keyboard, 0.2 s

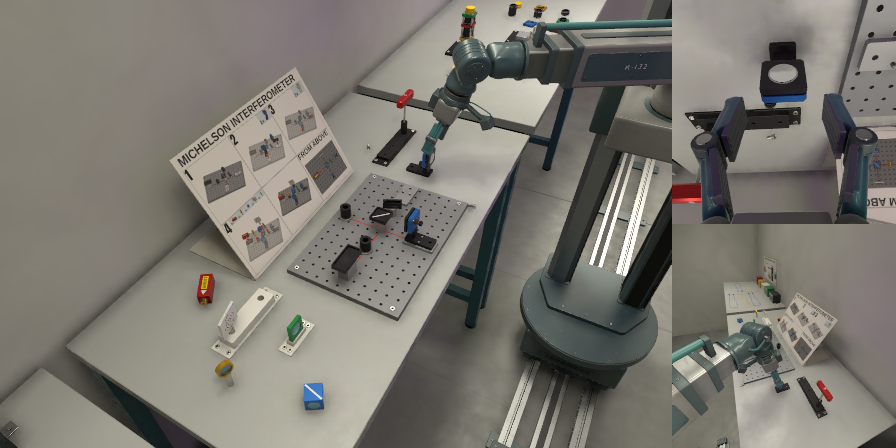R 199 698 1026, -25 96 15, -53 0 -85, 61. Base. Camera 800, -4 68 73, 100 6 0

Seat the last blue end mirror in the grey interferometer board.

> a2 f9 w1
